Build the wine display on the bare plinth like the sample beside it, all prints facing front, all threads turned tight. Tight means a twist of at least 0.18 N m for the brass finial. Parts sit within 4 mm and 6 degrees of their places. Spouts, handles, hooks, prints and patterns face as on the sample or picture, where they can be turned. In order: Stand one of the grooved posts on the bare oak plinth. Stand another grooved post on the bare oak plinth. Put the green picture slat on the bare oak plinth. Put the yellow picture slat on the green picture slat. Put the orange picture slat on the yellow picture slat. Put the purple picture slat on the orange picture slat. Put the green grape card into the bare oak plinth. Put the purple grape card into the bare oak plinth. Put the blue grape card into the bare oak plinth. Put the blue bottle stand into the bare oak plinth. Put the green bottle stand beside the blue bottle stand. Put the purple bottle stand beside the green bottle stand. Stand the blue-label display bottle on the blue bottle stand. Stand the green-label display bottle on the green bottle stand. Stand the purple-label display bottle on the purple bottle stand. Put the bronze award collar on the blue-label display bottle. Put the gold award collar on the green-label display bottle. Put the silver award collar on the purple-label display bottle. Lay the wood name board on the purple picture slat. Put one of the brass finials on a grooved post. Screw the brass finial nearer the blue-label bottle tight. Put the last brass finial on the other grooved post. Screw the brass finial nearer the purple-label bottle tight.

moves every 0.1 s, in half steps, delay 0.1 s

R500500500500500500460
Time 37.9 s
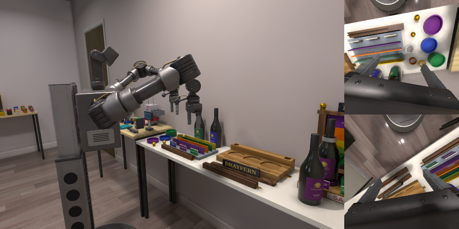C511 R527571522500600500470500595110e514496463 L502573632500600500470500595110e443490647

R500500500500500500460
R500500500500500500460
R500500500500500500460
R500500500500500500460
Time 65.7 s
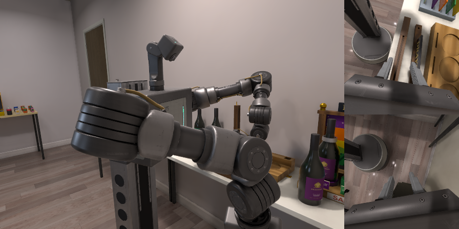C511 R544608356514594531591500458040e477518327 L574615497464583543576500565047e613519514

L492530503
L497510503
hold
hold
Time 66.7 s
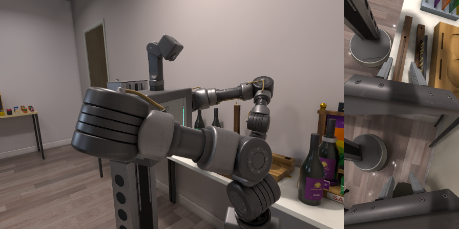C511 R544608356514594531591500458040e477518327 L573621498463582544576500565047e614524513

L501542499
L500546500
L500544500
L500534500e504538501
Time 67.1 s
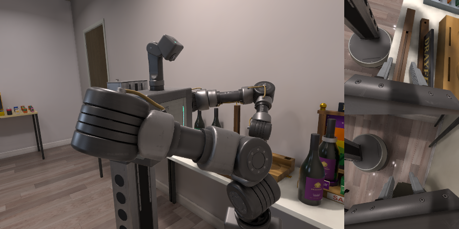C511 R545608356514594531591500458040e477518327 L573630497462582544576501565047e614532511

L500522500e506534508
L501512501
hold
hold
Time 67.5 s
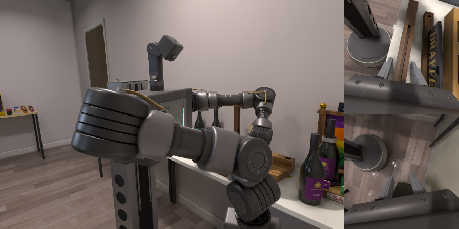C511 R545608356514594531591500458040e477518327 L573634497462582544576501565047e614537512

hold
L500498500500500500460
L500500500500498500460
L500500500500498500460
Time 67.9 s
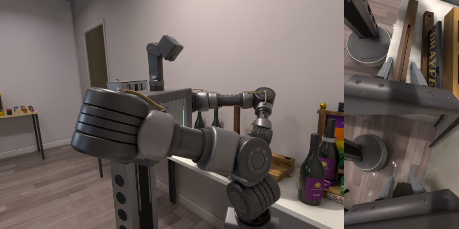C511 R545608356514594531591500458040e477518327 L573633497462582544576501565040e615536512

L500500500500500500467
hold
hold
L499488501
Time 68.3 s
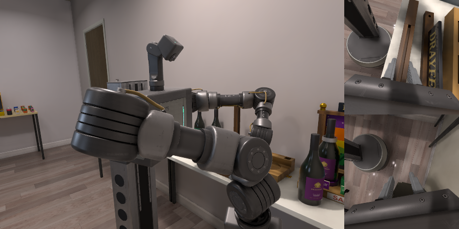C511 R544608356514594531591500458040e477518327 L573633497462582544576501565028e615537512

L499466501
L499450499
L499444499
L500456500
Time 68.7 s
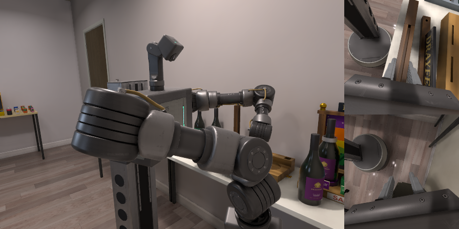C511 R545608356514594531591500458040e477518327 L573626497462582543576501565028e615530514

hold
L500494500
hold
hold
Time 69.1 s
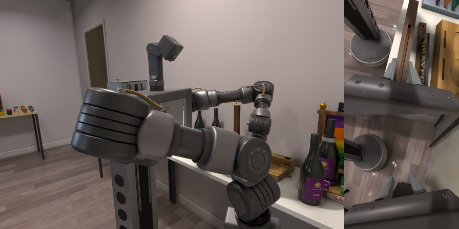C511 R545608356514594531591500458040e477518327 L573622497462582543576501565028e614528515

R500498500 L499498501
R500492500e500492500 L499492501e498488496
R500482500e500482500 L500482500e498478496
R500472500e500472500 L500472500e500470497
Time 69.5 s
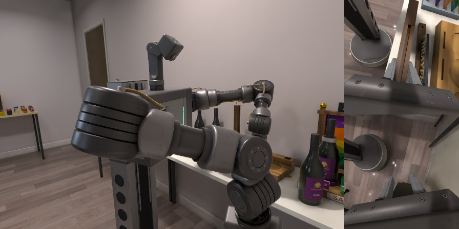C511 R545606356514594531591500458040e477516328 L573620497462582543576501565028e614526514

R499466501e500464500 L500466500e500466500
R499456501e500458500 L500456500e500458500
R499448501e497454500 L500448500e500450500
R500448500e497452500 L499446501e499450501
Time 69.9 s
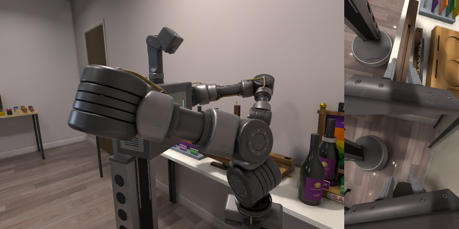C511 R545597356514594531591500458040e476508328 L573611497462582543576501565028e614517515

R500454500e500456500 L499454501e500456500
R500456500e500456500 L500454500e500456500
R500456500e500456500 L501456499e500456500
R500456500e500456500 L500456500e500456500
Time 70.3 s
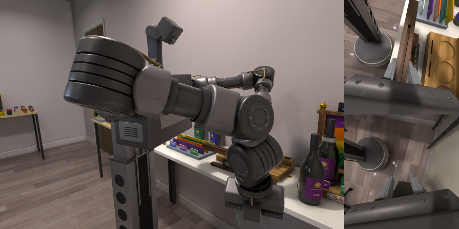C511 R545587356514594531591500458040e476498328 L573602497462582543576501565028e614508515

R500454500e500456500 L500454500e500454500
R500456500e500458500 L499456501e500456500
R500460500e500458500 L500460500e500460500
R500462500e500460500 L500462500e501462499
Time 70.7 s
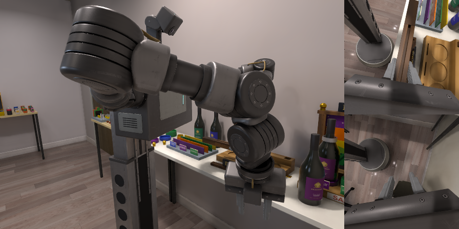C511 R545578356514594531591500458040e476490328 L573593497462582543576501565028e614499515

R500458500e500458500 L500456500e500458500
R500458500e500458500 L500456500e500458500
R499458501e500458500 L500458500e500458500
R499460501e500460500 L500460500e500460497
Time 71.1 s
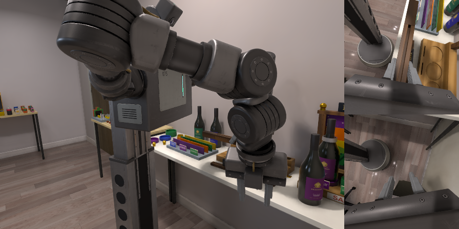C511 R545570356514594531591500458040e476481328 L573584497462582543576501565028e614490515

R500458500e500458500 L500458500e500458497
R500456500e500456500 L500456500e500456500
R500458500e500458500 L499458501e500458500
R500458500e500458500 L499458501e500458500
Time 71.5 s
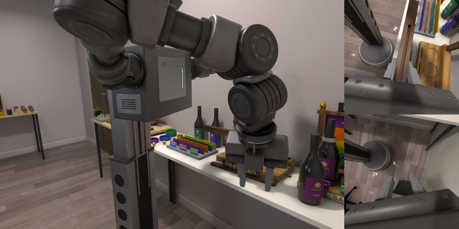C511 R545560356514594531591500458040e476472328 L573574497462582543576501565028e614481515

R500458500e500460500 L499458501e500458500
R500460500e500460500 L500460500e500460500
R499462501e500462500 L500460500e501462499
R500458500e500458500 L500458500e500458497
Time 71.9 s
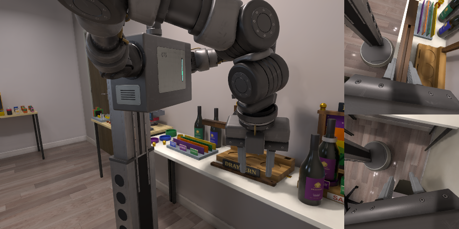C511 R545552356514594531591500458040e476464328 L573567497462582543576501565028e614473515

R499458499e500456500 L500458500e500456497
R500456500e500454500 L500456500e500456500
R499460501e500458500 L500458500e500460500
R499466501e501464499 L500464500e500464497
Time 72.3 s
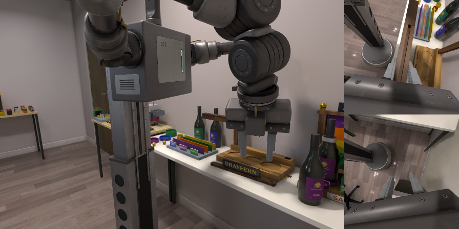C511 R545544356514594531591500458040e476455328 L573558497462582543576501565028e614464515

R500474500e501470499 L500474500e501472496
R500484500e503482500 L500484500
R500494500
hold
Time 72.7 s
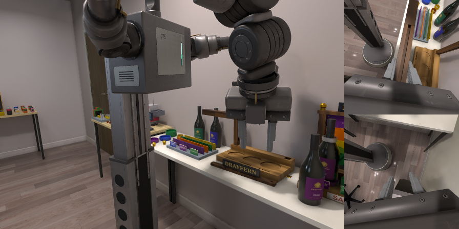C511 R544540356514594531591500458040e477451327 L573555497462582543576501565028e614460514

hold
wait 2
B500500505
B500500516
B500500533
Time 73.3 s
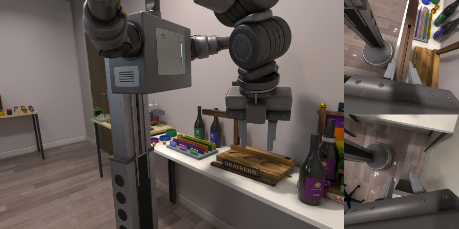C511 R545540356514594531591500459040e479450328 L573554498462582543575500566028e614460517

R503498503 L502500504 B500500549
R504498507 L502500507 B500500561
R504498507 B500500568
B500500571
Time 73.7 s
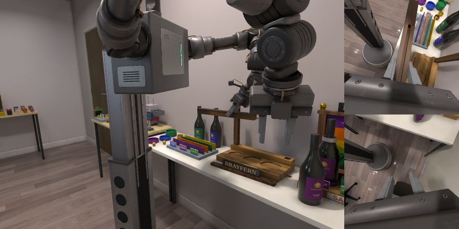C511 R567540371508594533597500475040e505450331 L568554516455582536563501578028e606460540

B500500569
B500500564
B500500554
B500500542
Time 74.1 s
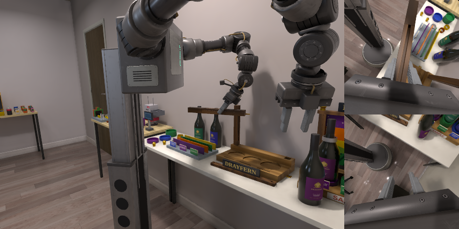C511 R584540389502594534600500492040e533450340 L561554532449582527548501587028e593460564

B500500527
R498500496 L500498497
R497500494
hold
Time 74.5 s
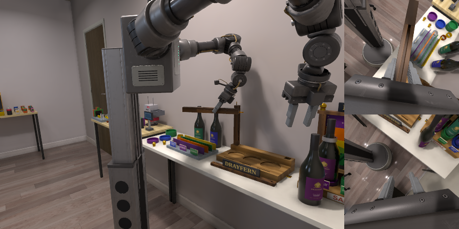C511 R590540397500594534600500499040e540450343 L558554538448582524543501591028e589460570

hold
hold
R500498503
hold
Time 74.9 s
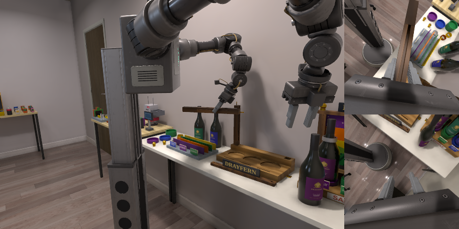C511 R590540396500594534600500499040e540450343 L558554537448582524543501590028e589460569

hold
hold
L515500495497502494500
L534504493494504486500
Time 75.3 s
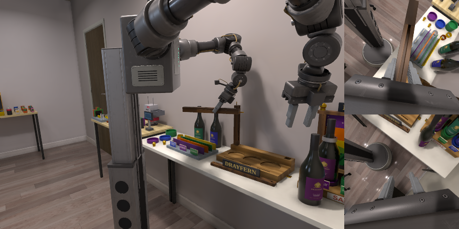C511 R590540396500594534600500499040e539450342 L558554537448582524543501590028e589460570

L558508489491508478500
L573508484486510471500
L582508481485510466500
L580508479485510466500e496484507
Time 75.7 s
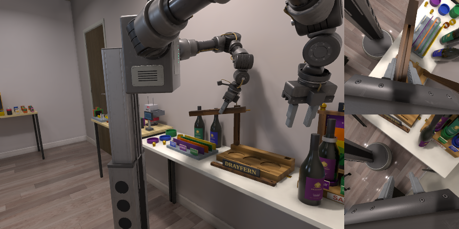C511 R590540396500594534600500499040e540450342 L571556534464591520548500588028e588457571

L581508478484510468500e495486511
L583506479482512467500e493492516
L583506479482512467500e493500519
L583504479481512468500e493502519
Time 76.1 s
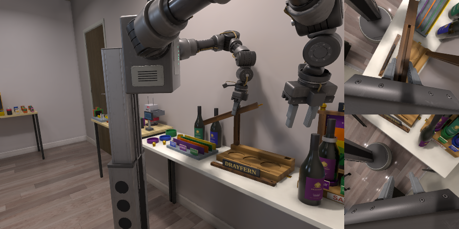C511 R590540396500594534600500499040e539450342 L590558529491599508556498583028e587455573

L580506479479510469500
L580506479479510469500
L581504478479512469500
L583504477479512469500
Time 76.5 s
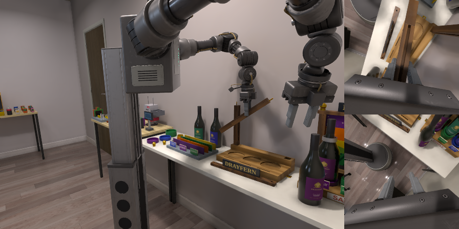C511 R590540396500594534600500499040e540450342 L607559524513599494562497579028e585458579

L580504477478512471500e490524531
L580504477477512470500e488528533
L579502478477512470500e487532534
L577502477477512472500
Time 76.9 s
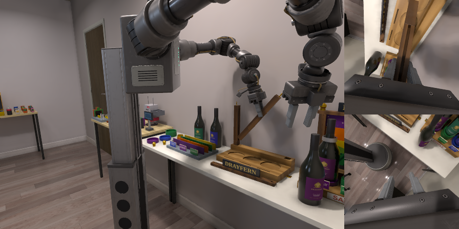C511 R590540396500594534600500499040e539451342 L622560520530593479567496574028e583464585

L577500477475512474500
L579500475474512472500
L579500475474514472500
L577498477474514472500e492546512
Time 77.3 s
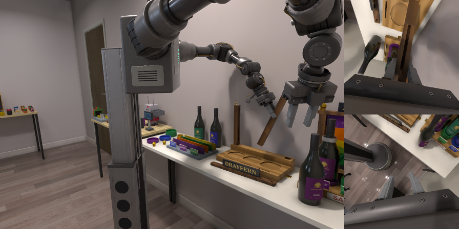C511 R590540396500594534600500499040e539450342 L640560514545579458573495568028e581474590

L569502480477512475500e496546502
L558510483480510478500e498548493
L538524486484506485500
L520536494491504492500
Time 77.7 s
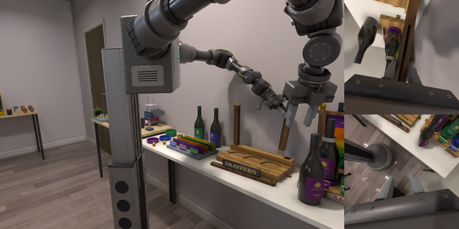C511 R590540396500594534600500499040e540450342 L653563511552564444577493564028e581483589

L506538497
L500528497
L499514499
hold
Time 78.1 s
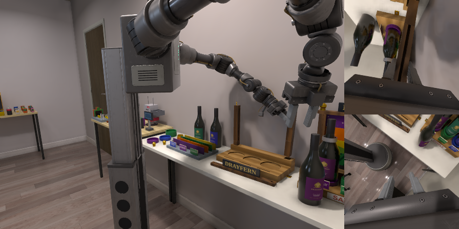C511 R590540396500594534600500499040e540450342 L654569510553563443577493563028e581489587

hold
hold
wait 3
L499506499499500499500
L498514496
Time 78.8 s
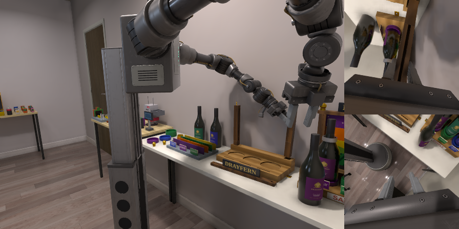C511 R590540396500594534600500499040e540450342 L654569510553563443577493563028e581489587

L498516496
L501510499
L500506497
L498506493
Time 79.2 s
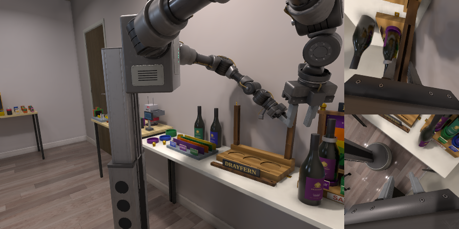C511 R590540396500594534600500499040e540450342 L654571510553563443577493563028e581491586

L498506490
L500506492496500502500
L500506500490500502500
L500508508484500502500
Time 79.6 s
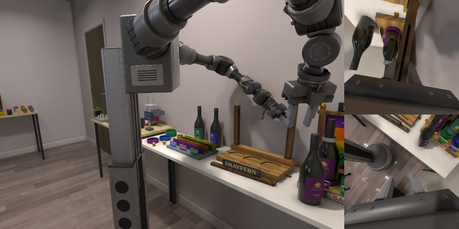C511 R590540396500594534600500499040e540450343 L654571509553563443577492563028e581491586

L500512517482500502500
L502518521482500502500
L502532516
L500546508494502503500e498528490
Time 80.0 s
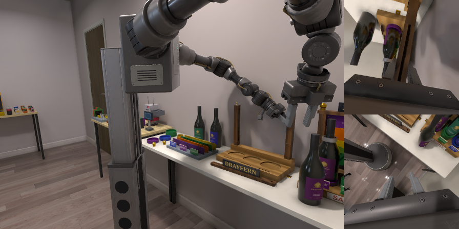C511 R589540396501594534600500499040e540450343 L654571513553557437577499564028e578494589

L500548503
hold
hold
hold
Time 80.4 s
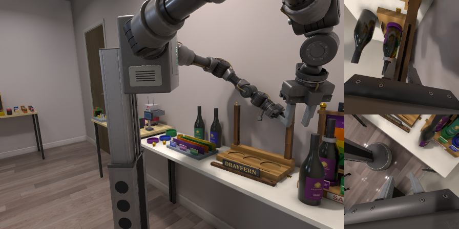C511 R588540396501594534600500499040e539451342 L654571513554555436577499564028e578495589

L502556504
L500564503
L499566501503500506500
L511508503500500503500
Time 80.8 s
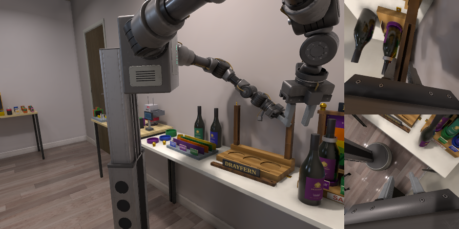C511 R588539396501594534600499499040e540451343 L654571513554554435577499564028e578496589

L513508504
R513504504
hold
hold
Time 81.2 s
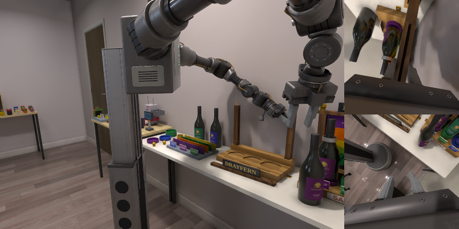C511 R591540396500594534600500499040e540451342 L656571513553555435577501563028e578495590

L497504500
L499500499
L494500495506500500500
L487500488510500495500
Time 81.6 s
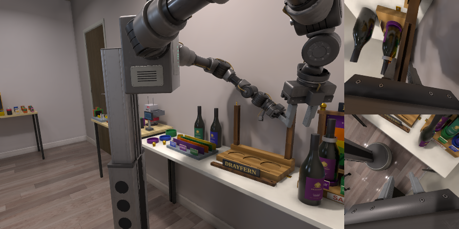C511 R590540396500594534600500499040e539451342 L655571513554555436577499564028e578494590

L485502481515500495500
L489504476516500498500e516482477
L497504483511500500500
hold
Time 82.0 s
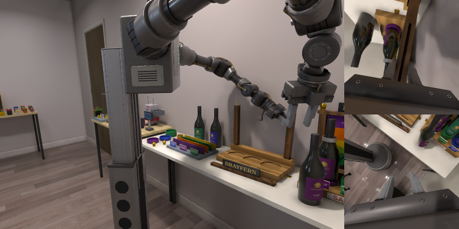C511 R590540396500594534600500499040e540450342 L653571509555559441577491563028e581492586

hold
hold
hold
hold
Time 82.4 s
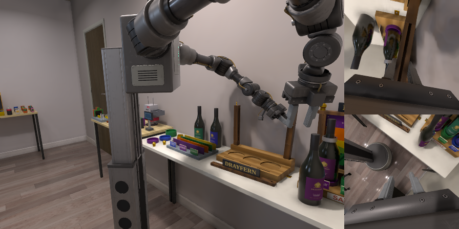C511 R590540396500594534600500499040e540450342 L653571509555560442577491563028e581491586

hold
hold
L501504499500502500500
L503506497
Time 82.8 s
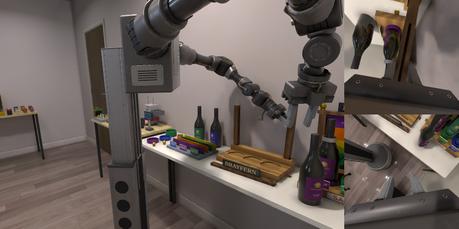C511 R590540396500594534600500499040e540450342 L653571509554560442577491563028e581491586

L503506494
L503508491
L501508490
L501508490
